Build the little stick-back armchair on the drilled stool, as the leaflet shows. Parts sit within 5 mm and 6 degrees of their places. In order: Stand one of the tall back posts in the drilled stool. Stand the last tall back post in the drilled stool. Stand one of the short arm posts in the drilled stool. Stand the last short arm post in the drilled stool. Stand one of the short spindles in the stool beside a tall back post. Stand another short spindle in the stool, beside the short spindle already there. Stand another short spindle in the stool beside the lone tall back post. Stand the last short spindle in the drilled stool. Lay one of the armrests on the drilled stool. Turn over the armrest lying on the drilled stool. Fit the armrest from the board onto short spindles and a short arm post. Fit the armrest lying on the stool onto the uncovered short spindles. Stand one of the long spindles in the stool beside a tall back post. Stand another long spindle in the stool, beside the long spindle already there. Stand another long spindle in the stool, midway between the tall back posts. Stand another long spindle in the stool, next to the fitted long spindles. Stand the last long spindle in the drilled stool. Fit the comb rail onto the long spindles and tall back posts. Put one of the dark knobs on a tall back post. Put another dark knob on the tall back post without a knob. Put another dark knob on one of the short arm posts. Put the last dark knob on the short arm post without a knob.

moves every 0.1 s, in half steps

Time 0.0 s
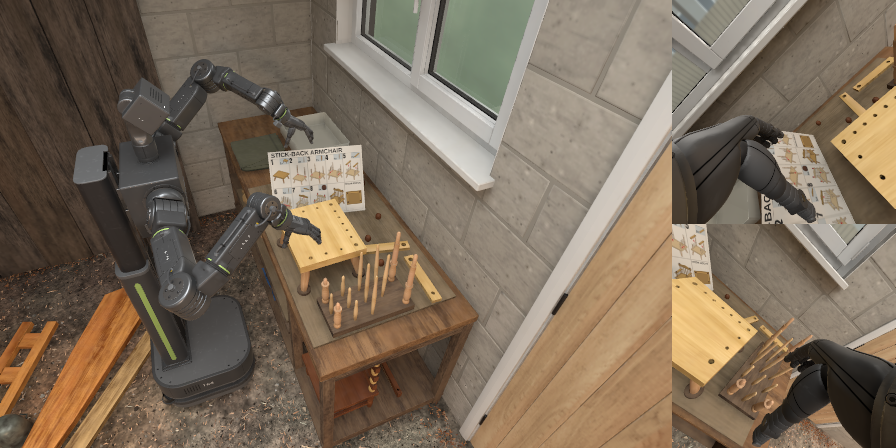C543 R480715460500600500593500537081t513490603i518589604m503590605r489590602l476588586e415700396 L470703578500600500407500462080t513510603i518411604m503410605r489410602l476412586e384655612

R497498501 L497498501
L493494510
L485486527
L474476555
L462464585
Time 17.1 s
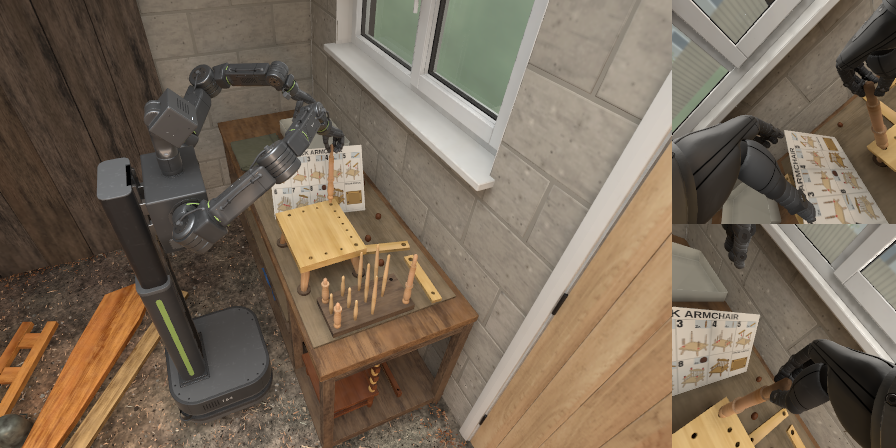C543 R501702568500600500573500569007t512528605i518550606m503547605r490542603l476544592e465657478 L476688601500600500408500460080t513510603i518411604m503410605r489410602l476412586e382659610

hold
hold
hold
R500498494
hold
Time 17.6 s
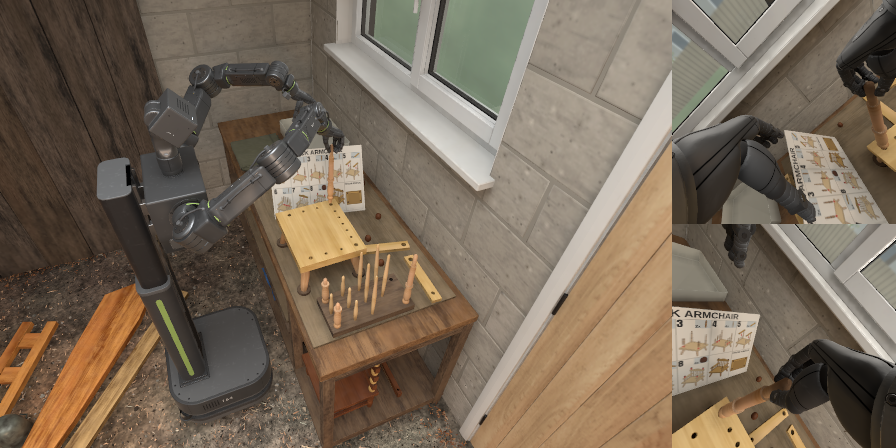C543 R501702568500600500573500569007t512528605i518550606m503547605r490542603l476544592e466657478 L476688601500600500408500460080t513510603i518411604m503410605r489410602l476412586e382659610

hold
hold
R499498497
hold
hold
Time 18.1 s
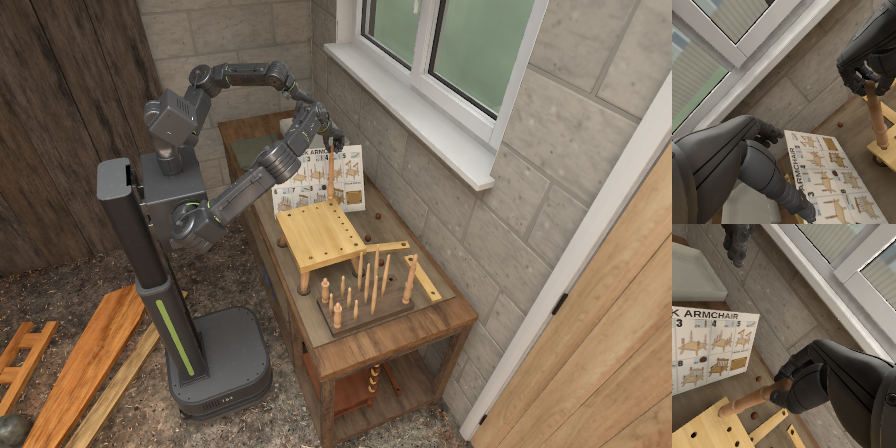C543 R501702568500600500573500569007t512528605i518550606m503547605r490542603l476544592e466657477 L476688601500600500408500460080t513510603i518411604m503410605r489410602l476412586e382659610

R499502497
R497504497
R496504499
R496504499
hold
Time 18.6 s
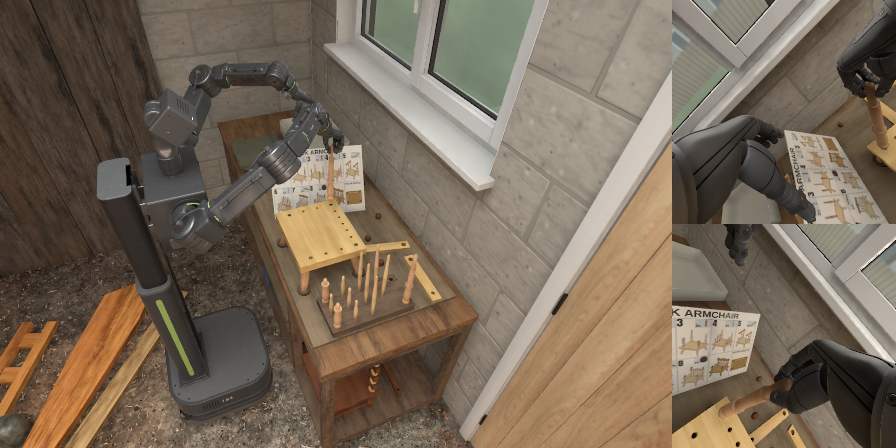C543 R501703568500600500573500569007t512528605i518550606m503547605r490542603l476544592e466657478 L476688601500600500408500460080t513510603i518411604m503410605r489410602l476412586e382659610

hold
Rt500506499
hold
hold
R499506496
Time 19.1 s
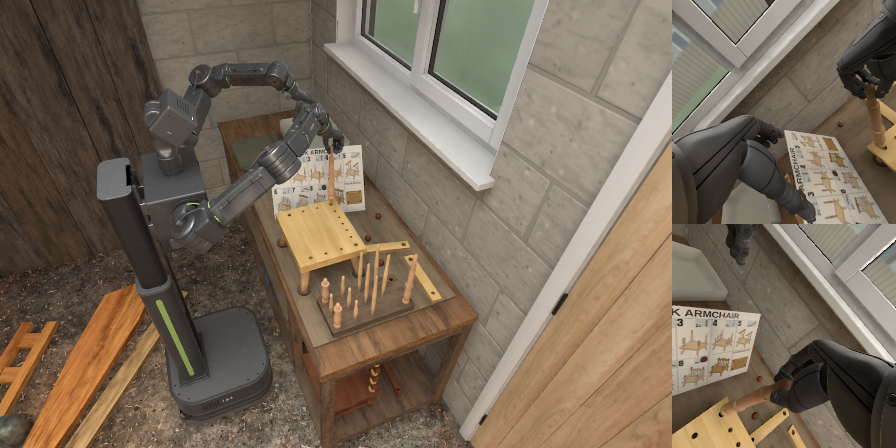C543 R501703568500600500573500569007t512528605i518550606m503547605r490542603l476544592e466657478 L476688601500600500408500460080t513510603i518411604m503410605r489410602l476412586e382659610

R499512496
R499516496
R497514497
R497512497
hold
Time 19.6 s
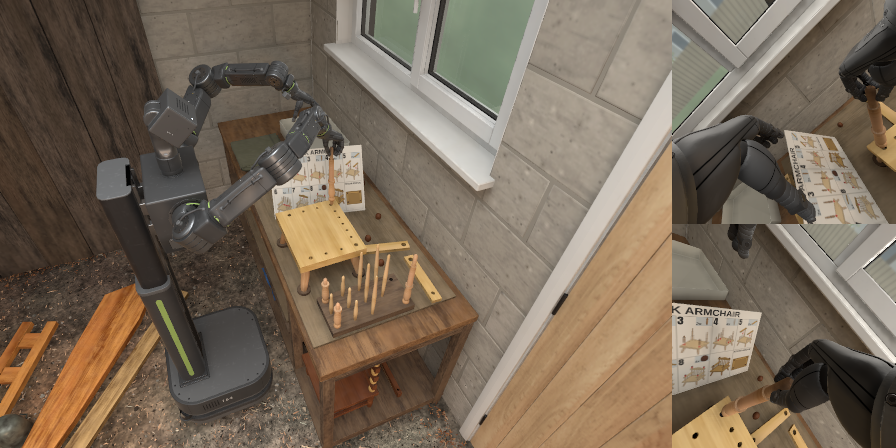C543 R501705568500600500573500569007t511528605i518549605m503547605r490542603l476544592e466658478 L476688601500600500408500460080t513510603i518411604m503410605r489410602l476412586e382659610

hold
hold
hold
R499498496
R499494496
R499490496
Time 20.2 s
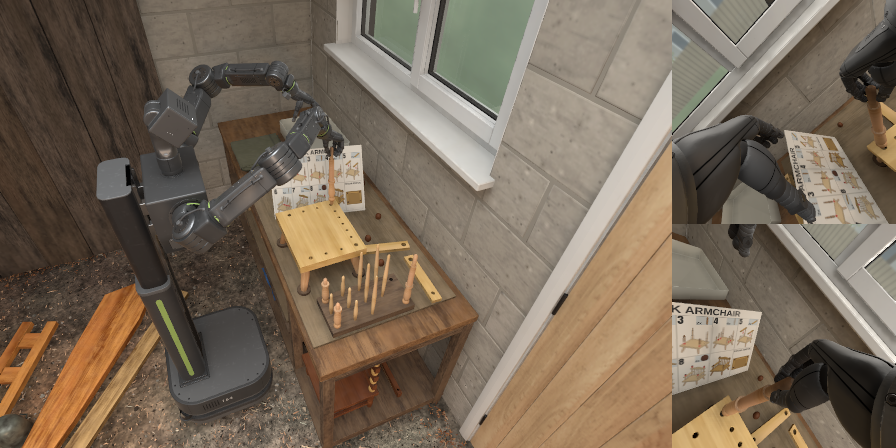C543 R501706568500600500573500569007t511528605i518549605m503547605r490542603l476544592e466658478 L476688601500600500408500460080t513510603i518411604m503410605r489410602l476412586e382659610

R499488497
hold
hold
hold
hold
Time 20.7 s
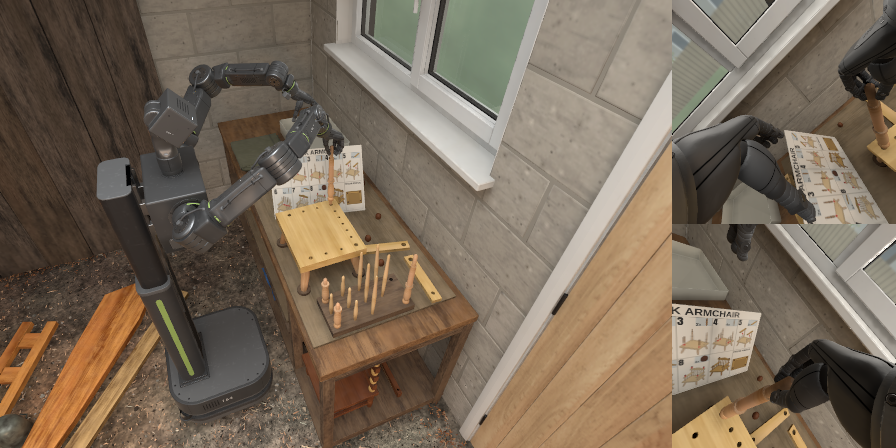C543 R501704568500600500573500569007t511528605i518549606m503547605r490542603l476544592e466658478 L476688601500600500408500460080t513510603i518411604m503410605r489410602l476412586e382659610

hold
R497498495
hold
R495496496
R495498496
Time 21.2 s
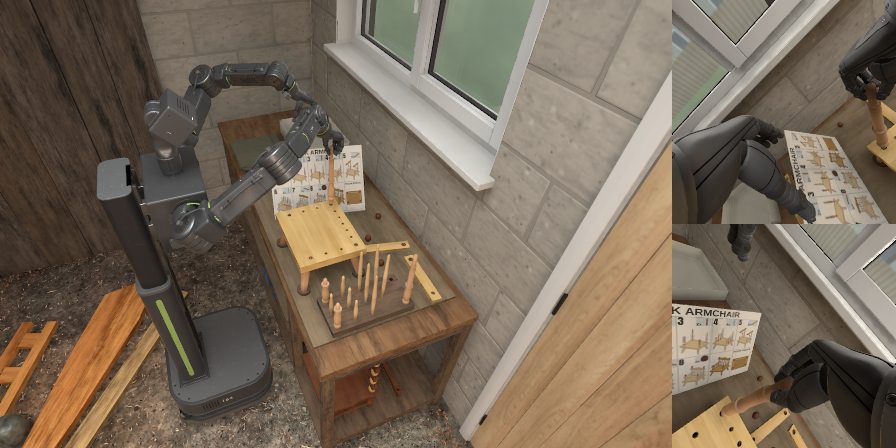C543 R501704568500600500573500569007t511528605i518549606m503547605r490542603l476544592e466658477 L476688601500600500408500460080t513510603i518411604m503410605r489410602l476412586e382659610

hold
Rt502506498i500496499
hold
hold
R499504497
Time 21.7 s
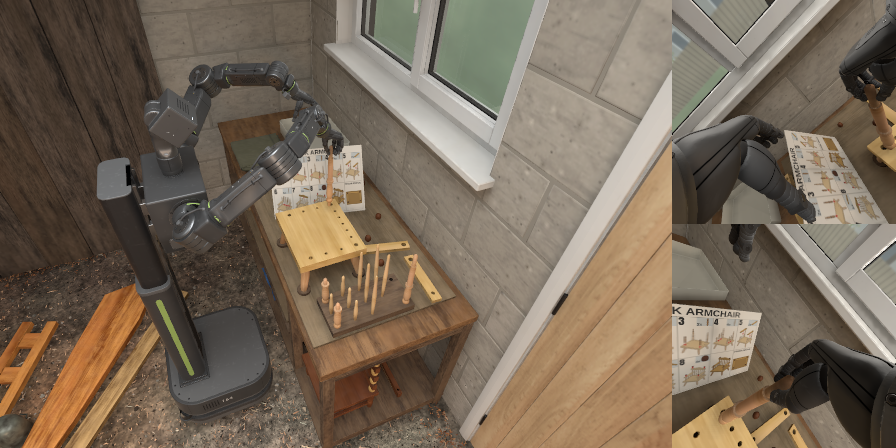C543 R500704568500600500573500569007t512529605i518550606m503547605r490542603l476544592e466658477 L476688601500600500408500460080t513510603i518411604m503410605r489410602l476412586e382659610

R499510497
R498514499
R499514497
R499510497e498502506
hold
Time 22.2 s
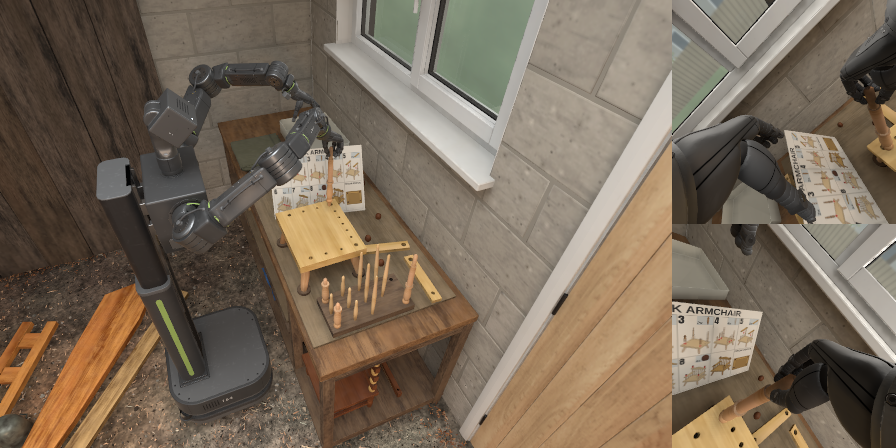C543 R500707568500600500573500569007t513529604i518550606m503547605r490542603l476544592e467658478 L476688601500600500408500460080t513510603i518411604m503410605r489410602l476412586e382659610

R499506497
hold
hold
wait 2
R497498495
R497494495
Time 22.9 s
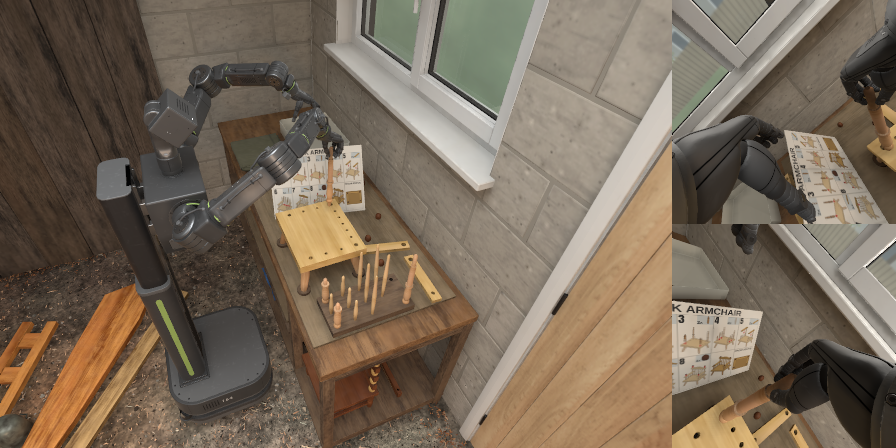C543 R500707568500600500573500569007t513529604i518550606m503547605r490542603l476544592e466658478 L476688601500600500408500460080t513510603i518411604m503410605r489410602l476412586e382659610

R499490496
R499488497
hold
hold
hold
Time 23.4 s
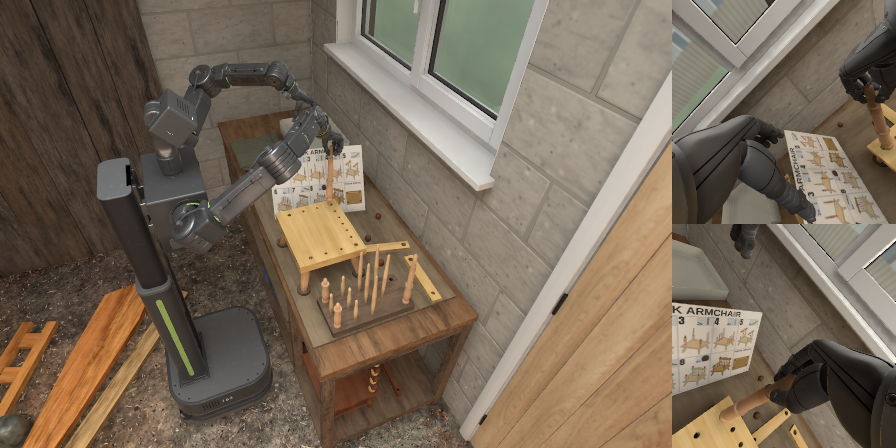C543 R500706568500600500573500569007t513529604i518550606m503547605r490542603l476544592e466658478 L476688601500600500408500460080t513510603i518411604m503410605r489410602l476412586e382659610

hold
R499498496
hold
hold
R499498497
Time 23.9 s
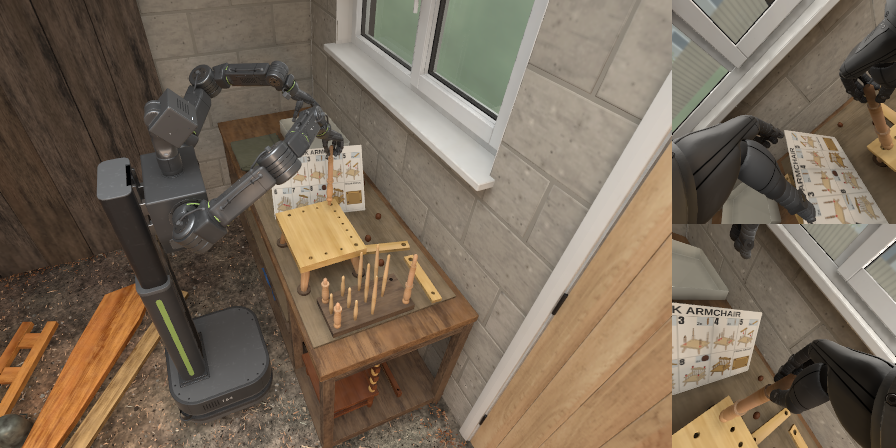C543 R500705568500600500573500569007t513529604i518550606m503547605r490542603l476544592e466658478 L476688601500600500408500460080t513510603i518411604m503410605r489410602l476412586e382659610

R501498498t500505499
R500498500
R502498501
R502498501
R503500503
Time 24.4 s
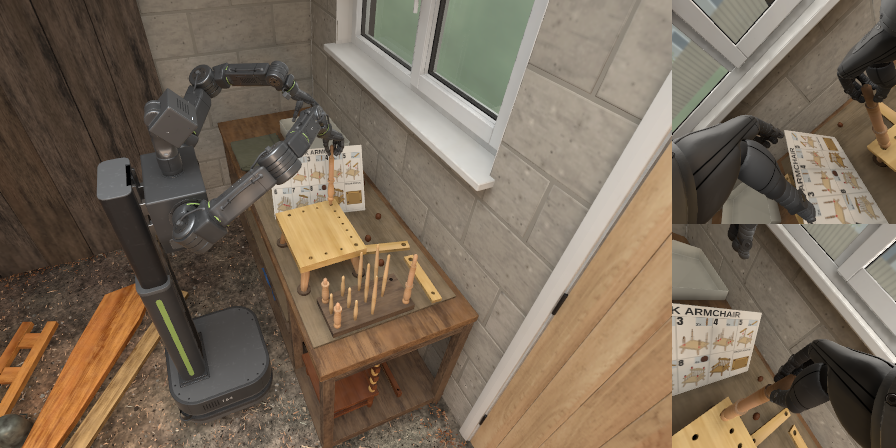C543 R501705569500600500573500569007t512528605i518550606m503547605r490542603l476544592e466658478 L476688601500600500408500460080t513510603i518411604m503410605r489410602l476412586e382659610

hold
R501498503
R502498501
R502498501
hold
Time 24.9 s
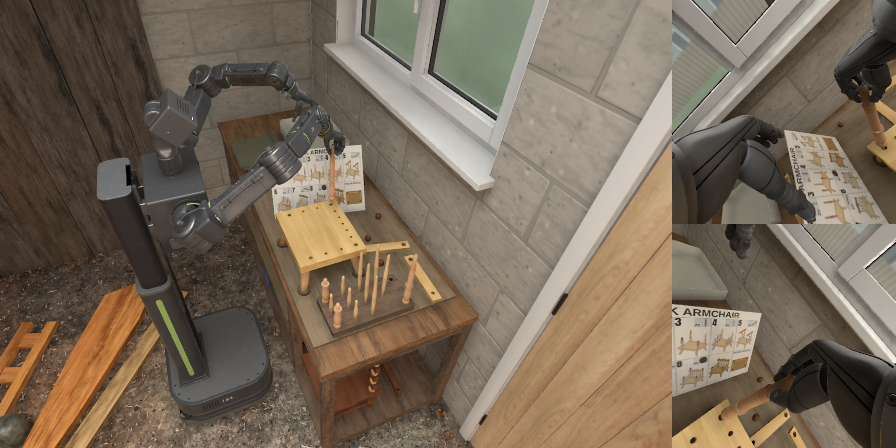C543 R502706570500600500573500569007t512528605i518550606m503547605r490542603l476544592e466659480 L476688601500600500408500460080t513510603i518411604m503410605r489410602l476412586e382659610

hold
hold
hold
R497498495
R496498494
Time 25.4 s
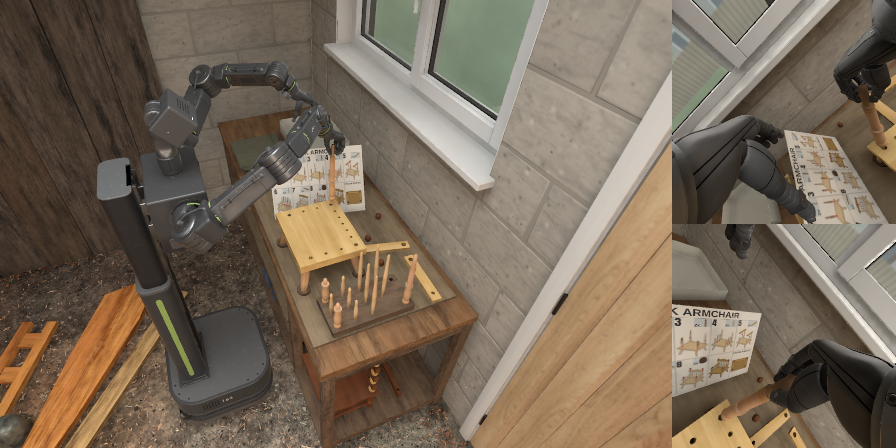C543 R502706570500600500573500569007t512528605i518550606m503547605r490542603l476544592e466659480 L476688601500600500408500460080t513510603i518411604m503410605r489410602l476412586e382659610

hold
R495498496
R495498496
hold
hold
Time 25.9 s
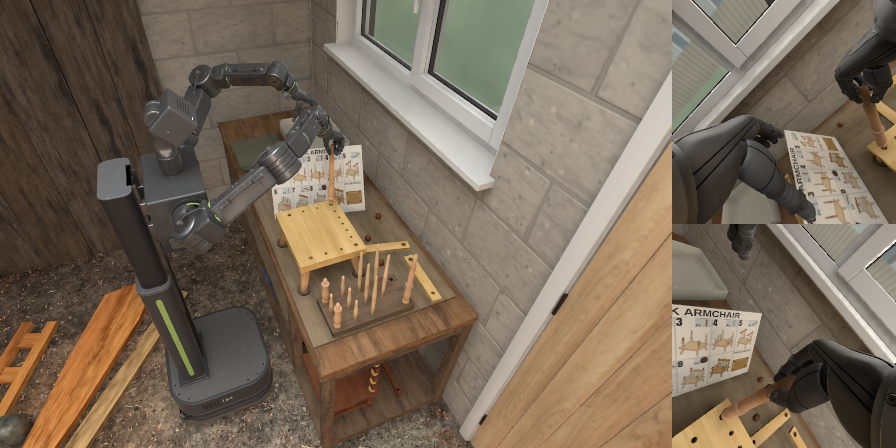C543 R501706570500600500573500569007t512528605i518550606m503547605r490542603l476544592e466659479 L476688601500600500408500460080t513510603i518411604m503410605r489410602l476412586e382659610

hold
R497504495
R497510495
R497514495
R497514495
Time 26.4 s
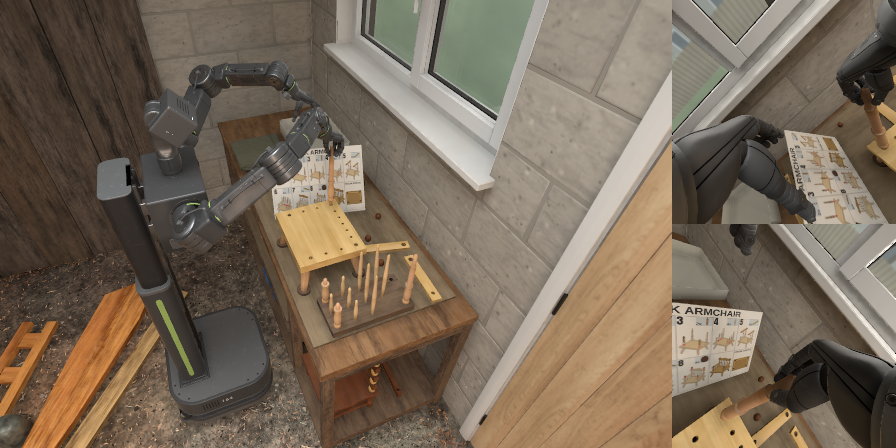C543 R501707570500600500573500569007t512528605i518550606m503547605r490542603l476544592e466659479 L476688601500600500408500460080t513510603i518411604m503410605r489410602l476412586e382659610

R497510495
R497506497
R499502497
hold
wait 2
R498506493
